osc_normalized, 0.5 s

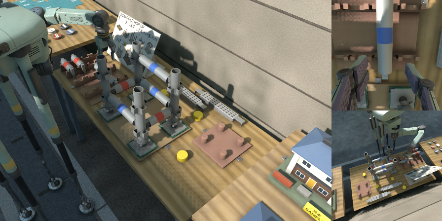R 594 -69 872, 0 0 -100, 95 -32 0, 59. Base. Camera -365 -1079 1770, 61 39 -69, 54 -84 0

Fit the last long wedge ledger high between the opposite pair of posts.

[0.048, 0.236, -0.322, -0.016, -0.004, 0.000, 0.01, 0.000, 0.000, 0.000]
